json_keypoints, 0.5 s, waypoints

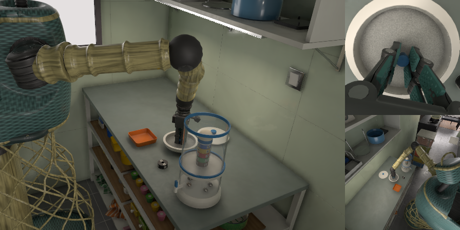R 695 -108 49, 0 0 -100, -61 -79 1, 18. Base. Camera 162 -1319 884, 32 82 -47, 94 -33 7
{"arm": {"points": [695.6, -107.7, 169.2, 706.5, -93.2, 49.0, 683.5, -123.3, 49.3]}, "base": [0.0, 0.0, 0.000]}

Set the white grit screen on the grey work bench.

{"arm": {"points": [694.1, -108.7, 144.6, 712.2, -86.2, 24.6, 676.9, -132.2, 24.6]}, "base": [0.0, 0.0, -0.001]}
